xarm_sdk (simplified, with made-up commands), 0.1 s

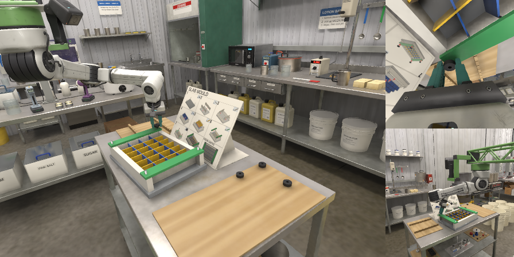R 762 119 111, 10 31 -94, -95 31 0, 29. Base. Camera 385 -888 526, 46 79 -39, 85 -53 -7
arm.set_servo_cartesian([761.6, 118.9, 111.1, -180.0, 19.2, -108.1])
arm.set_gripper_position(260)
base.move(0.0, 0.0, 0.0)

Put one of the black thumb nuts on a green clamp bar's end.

arm.set_servo_cartesian([761.2, 118.1, 110.7, -180.0, 19.1, -108.2])
arm.set_gripper_position(365)
base.move(0.0, -0.1, 0.0)
